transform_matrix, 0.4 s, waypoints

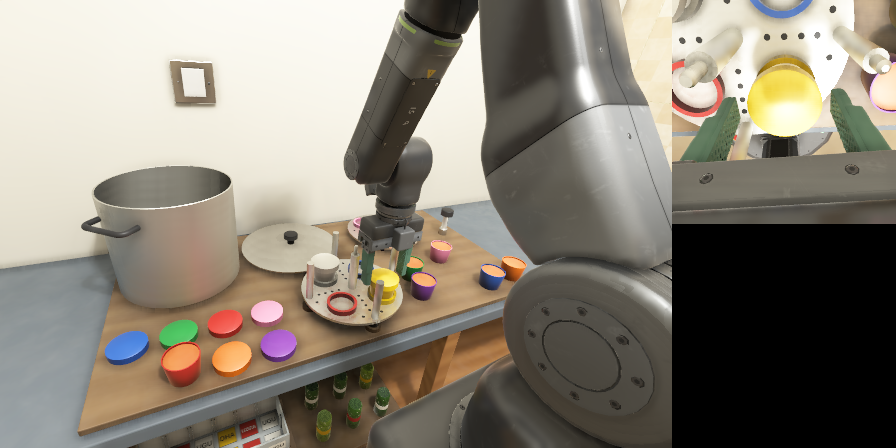R 411 -66 93, 0 0 -100, 0 -100 0, 72. Base. Camera 9 272 451, 78 -43 -45, -46 -89 7
matrix: 1.000 0.000 0.000 0.411 0.000 -1.000 0.002 -0.066 0.000 -0.002 -1.000 0.093; gripper: 0.072
base: 0.000 0.000 0.000

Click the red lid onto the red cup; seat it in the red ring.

matrix: 0.993 0.117 0.000 0.409 0.117 -0.993 0.001 -0.007 0.000 -0.001 -1.000 0.130
